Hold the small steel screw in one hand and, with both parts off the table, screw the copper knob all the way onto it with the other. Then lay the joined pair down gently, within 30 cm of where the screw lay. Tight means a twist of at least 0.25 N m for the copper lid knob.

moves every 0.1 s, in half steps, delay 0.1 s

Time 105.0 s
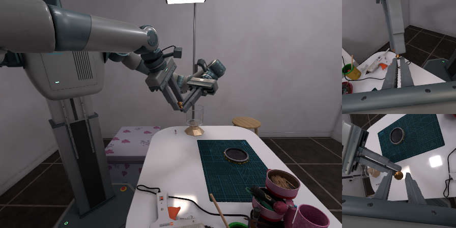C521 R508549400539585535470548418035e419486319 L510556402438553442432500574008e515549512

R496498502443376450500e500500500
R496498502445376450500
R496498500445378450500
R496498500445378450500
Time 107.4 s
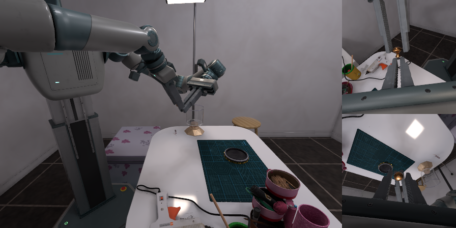C521 R508549400539585536455484588035e419486319 L510556402438553442432500574008e515549512

R498496500551612546500e502496502
R498498500555620548500
R496498500555622550500
R496498500557622550500
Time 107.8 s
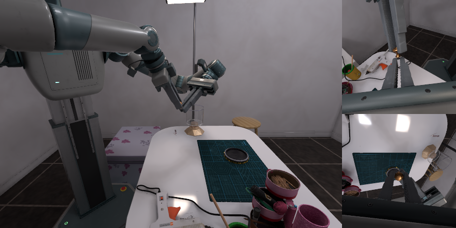C521 R508549400539585536509458590023e419486319 L511556402438553442432500574008e515549512

R496498500557624550500
R496498500557624550500
R496498500555622552500
R496498500557622552500
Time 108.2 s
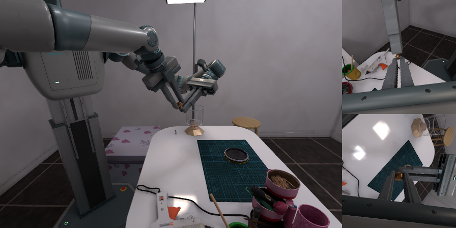C521 R508549401539585536574448542023e419486319 L510556402438553442432500574008e515549512

R496498500557622552500e502498502
R496500500557622550500
R496500500555622550500
R494498499555622552500
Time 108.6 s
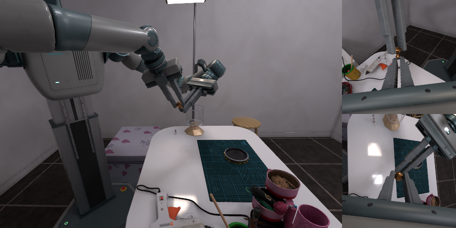C521 R508549400539585536590472467023e419486319 L510556402438553442432500574008e515550512

R494498499557622552500
R494498499557622552500
R496498500557622550500
R496498502557622550500
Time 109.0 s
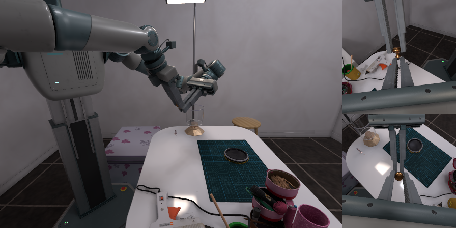C521 R508549400539585536547515413023e419486319 L510556402438553443432500574008e515549512

R496498502557622550500
R494498501557622552500e500502500
R494498501557622552500
R494498501557624552500
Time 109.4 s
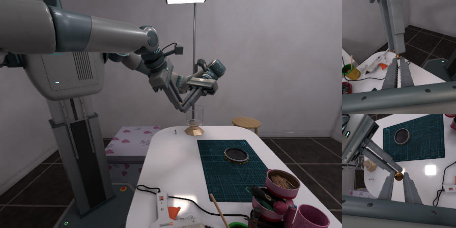C521 R508549400539585535473547416023e419487319 L510556402438553443432500574008e515549512

R496498502557624550500
R496498502557622550500
R496498502557622550500
R496498502555616548500e500502500
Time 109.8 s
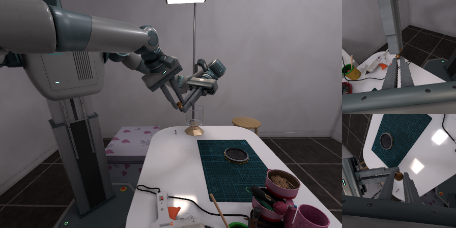C521 R508549400539585535417549475023e419487319 L510556402438553443433500574008e515549512

R496498502538584534500
hold
hold
hold
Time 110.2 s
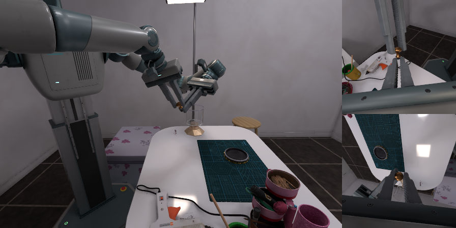C521 R508549400539585535410528532023e419487319 L510556402438553442432500574008e515549512

R496498502502500500500
hold
hold
R496498502482462484512
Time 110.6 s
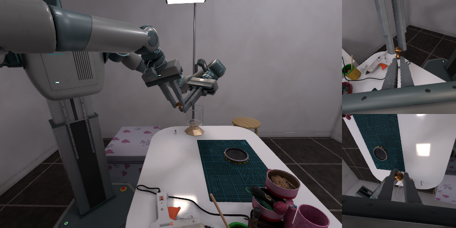C521 R508549400539585536410527533023e419487319 L510556402438553443432500574008e515549512

R496498502463422468500
R496498502449390454500
R498498500445380450500
R498498500445378450500
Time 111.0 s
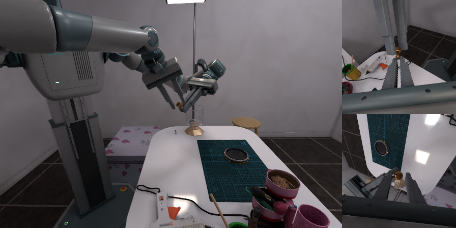C521 R508549401539585535410542497035e419487319 L511556402438553442432500573008e515549512

R496498500445378450500
R496496500445378450500e500498500
R496498500445378450500
R498498500443378448500
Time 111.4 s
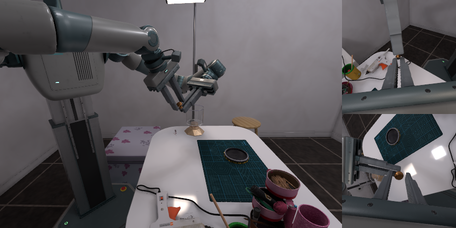C521 R508549401539585536452552429035e419487319 L511556402438553442432500574008e515549512

R498498500443378448500
R496498502443378448500
R496496500445380450500
R496498500445380450500
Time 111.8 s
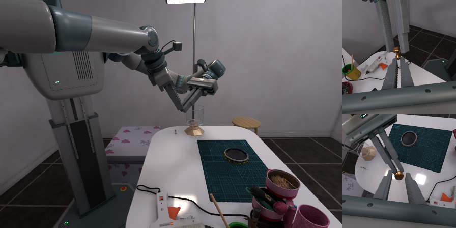C521 R508549400539585535526527407035e419487319 L511556402438553442432500574008e515549512

R496498500445378450500e502496502
R498498500443378450500
R498496500443378450500
R498498502443378450500
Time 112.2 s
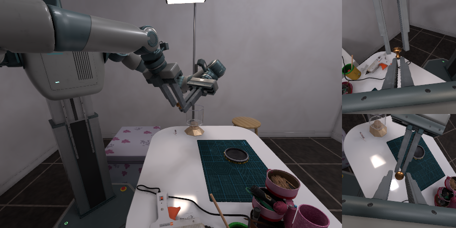C521 R508549400539585536583485446035e419486319 L510556402438553442432500574008e515549512

R496498502443378450500
R496498502443378450500
R496498500445378450500
R496498500445378450500
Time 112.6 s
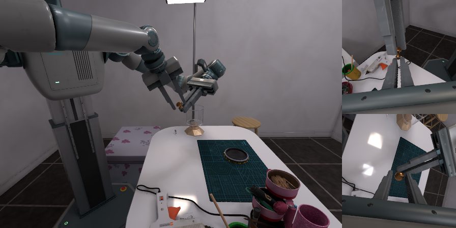C521 R508549400539585535586453519035e419486319 L510556402438553442432500574008e515549512

R496498500445380450500e500498500
R496498500443380450500
R498498500447386452500
R498498502462416466500
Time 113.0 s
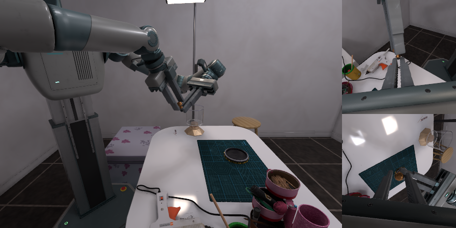C521 R508549400539585536534451580035e419486319 L511556402438553442432500574008e515549512

hold
R496498500493484493500
R496498500
hold
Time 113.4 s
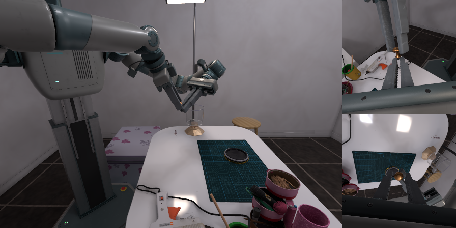C521 R508549400539585536495463593035e419486319 L511556402438553442432500574008e515549512

hold
R496498502518540516465
R496498502537580532500
R496498502551610546500
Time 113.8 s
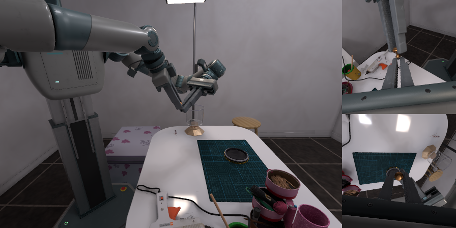C521 R508549400539585536505459591024e419486319 L510556402438553442432500574008e515549512

R496498500555618548500e502498502
R496498500555620550500
R496498500555622550500
R496498500557622550500
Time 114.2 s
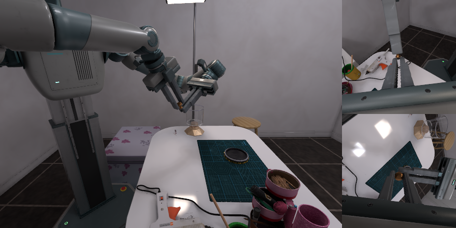C521 R508549400539585536570447549023e419486319 L510556402438553442432500574008e515549512

R496498500557622550500
R496498500557622550500
R496498500555622550500
R496498500555622550500
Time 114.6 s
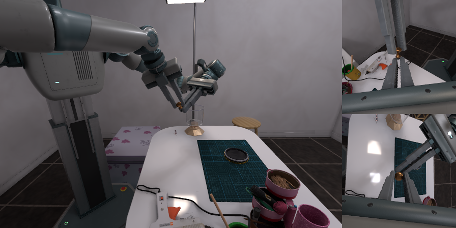C521 R508549400539585536591469474023e419486319 L510556402438553442432500574008e515549512

R496498500555622550500
R496498500557622550500e500502500
R496498500557622550500
R496498500557622550500
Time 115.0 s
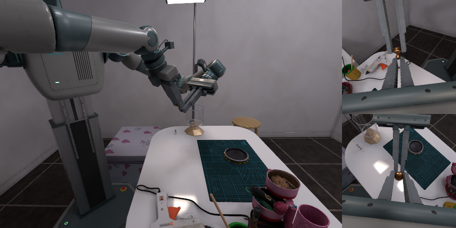C521 R508549400539585536554510416023e419487319 L510556402438553442432500574008e515549512

R496498502557622552500
R496498502557620550500
R496498502557620550500e502498502
R494498501555620550500
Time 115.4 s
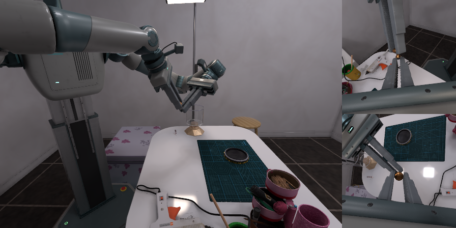C521 R508549400539585536481545413023e419487319 L510556402438553443432500574008e515549512

R494498501557622552500
R496498502557622552500
R496498502557622550500
R496498502557620550500
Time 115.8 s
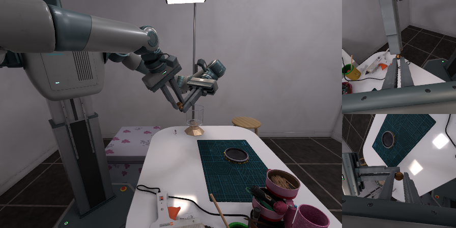C521 R508549400539585536421551466023e419486319 L510556402437553443432500574008e515550512

R496498502553614548500
R496498502538582534500
hold
R496498502507516507500
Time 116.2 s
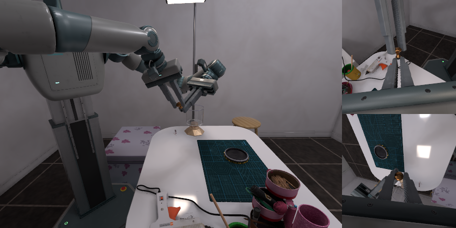C521 R508549400539585535409530530023e419487319 L510556402438553443432500574008e515550512

hold
hold
hold
R496498502484460484512
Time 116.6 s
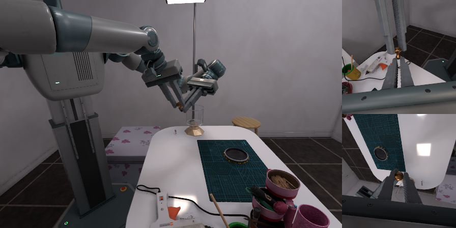C521 R508549400539585535410528534023e419487319 L510556402438553443432500574008e515550512

R496498502465422468500
R496498500450392456500
R496498500445384452500
R496498500445380450500e500496500
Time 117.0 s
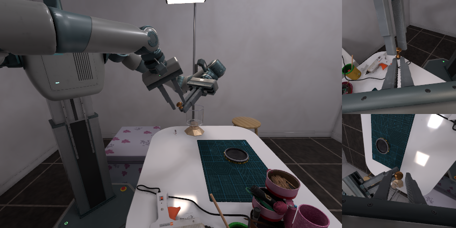C521 R508549400539585536412545489035e419488319 L511556402438553442432500573008e515550512

R496498500445380450500
R496498500445380450500
R498498500445382450500
R498498500445380450500
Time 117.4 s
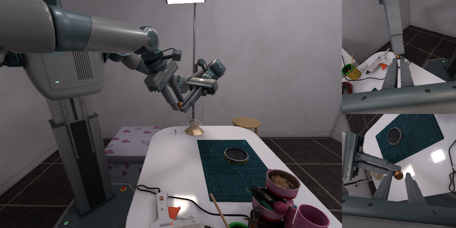C521 R508549400539585536458551425035e419487319 L510556402438553442432500573008e515549512

R498498500445380450500
R496498502445380450500
R496496502447388452500
R496496502462420466500
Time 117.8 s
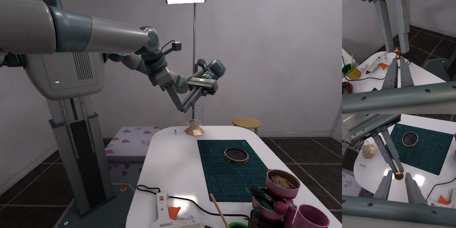C521 R508550400539585536531524408035e419487319 L511556402438553442432500574008e515549512

R498496500480456482500
hold
hold
R496498500
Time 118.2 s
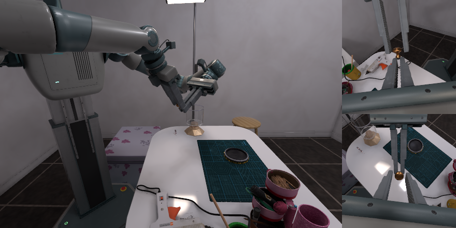C521 R508549400539585536557508418035e419487319 L510556402438553442432500574008e515549512

hold
hold
R498498502
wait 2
R498498500509520509465e504494504
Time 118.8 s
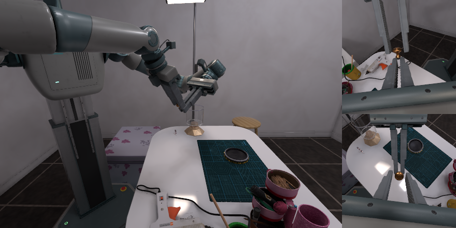C521 R508549401539585536557508418035e419487319 L510556402438553442432500574008e515549512

R498496500526558523500
R496496500542592537500
R496496502551612546500
R496498500555618548500
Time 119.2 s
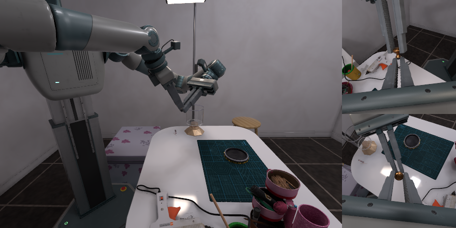C521 R508549401539585536525528407023e419486319 L510556402438553442432500574008e515549512

R496498500555620550500
R498498500555620550500
R498496500555620550500 L498498500500498498500
R496498502555620550500
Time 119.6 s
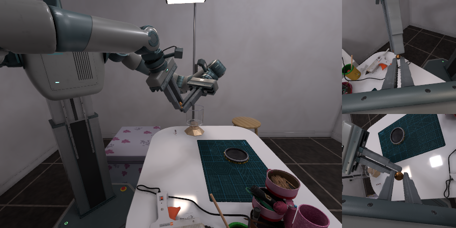C521 R508549400539585536453552429023e419487319 L510556402437553443432500574008e515549511

R496498502555620548500e500498500
R496498500555620550500
R496496500555620550500
R496498502546600541500
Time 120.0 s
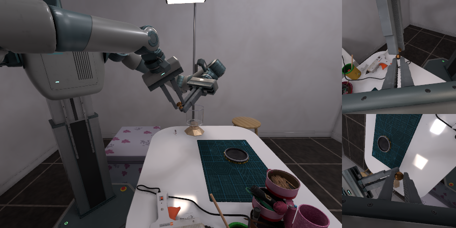C521 R508549400539585536410544494023e419487319 L510556402438553443432500574008e515549512

R496498502529564525500
hold
hold
hold
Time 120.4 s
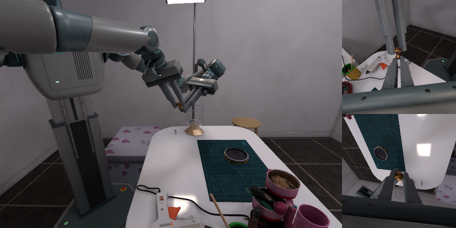C521 R508549400539585535410528534023e419487319 L510556402438553442432500573008e515549512

hold
R496496502482460484512
R496496502465422468500
R496498502450390456500
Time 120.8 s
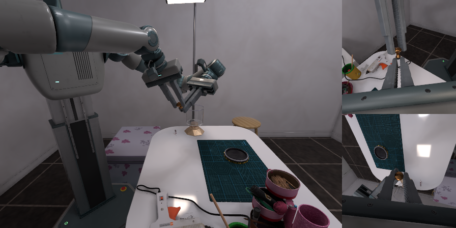C521 R508549401539585535408533523035e419487319 L511556402438553442432501573008e515549512

R498498500445382452500
R498498500445380450500
R498498500443380450500
R496498500445380450500e502496502
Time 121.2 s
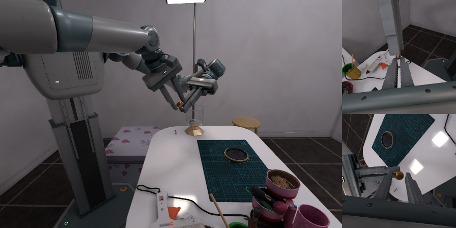C521 R508549401539585536430552452035e419487319 L511556402438553442432500573008e515549512

R496498500443378450500
R496498500445378450500
R496498500445378450500
R496498500445380450500
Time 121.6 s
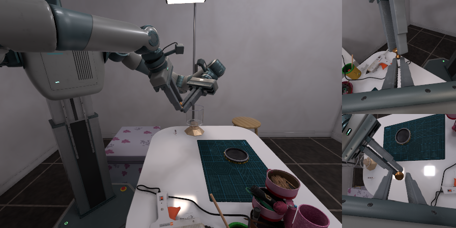C521 R508549401539585536496540408035e419486319 L511556402438553442432500573008e515549512

R496498500445380450500
R498498502445380450500
R498498502447386452500e502498502
R498498502462418466500
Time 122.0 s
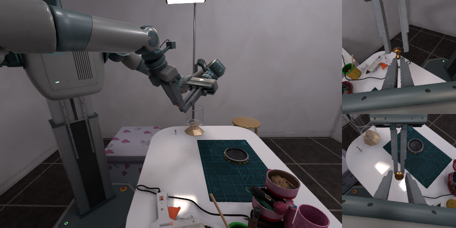C521 R508549401539585536564503424035e419487319 L511556402438553442432500573008e515549512

hold
R496496500493484493500
hold
hold
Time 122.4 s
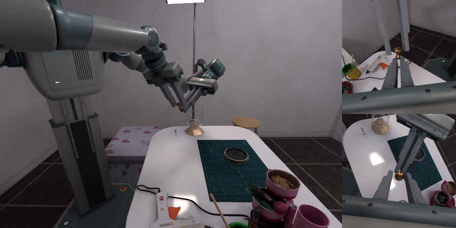C521 R508549401539585535582485445035e419486319 L511556402438553442432500573008e515549512

hold
R496498502518540516465
R496498502537578532500
R496498502551610546500
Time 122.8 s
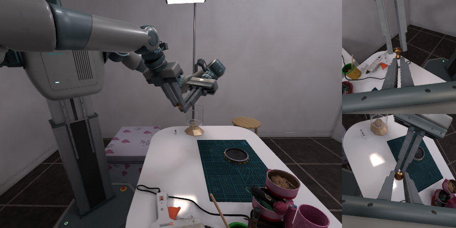C521 R508549400539585535577491437024e419486319 L511556402438553442432500573008e515549512

R498498500555618548500
R498498500555620550500e500502500
R496498502555620550500
R496498502555622550500
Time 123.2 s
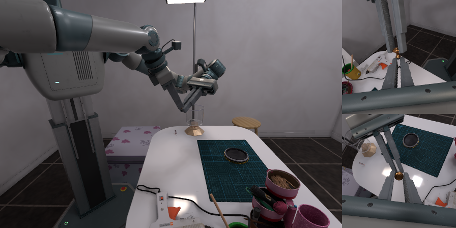C521 R508549400539585536518531407023e419487319 L511556402438553443432500574008e515549512

R496498502557622550500
R496498502557622549500
R496498502557622549500
R496498502557622550500e500502500
